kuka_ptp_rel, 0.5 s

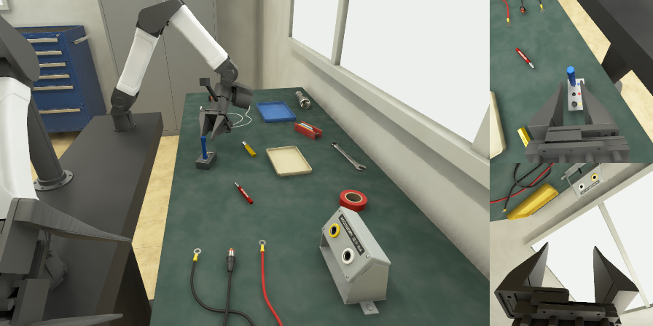R joints -85 -35 153 30 11 -19, 237 -426 192, 99 -1 -16, 10 79 60, 75. L joints 4 30 110 58 43 65, 336 126 91, -27 -71 -65, -93 36 0, 29. Camera 358 -657 467, 9 85 -52, 99 -12 -2

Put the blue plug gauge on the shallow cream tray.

L: PTP_REL {A1 2.92, A2 0.44, A3 3.00, A4 -5.19, A5 -0.64, A6 3.09}
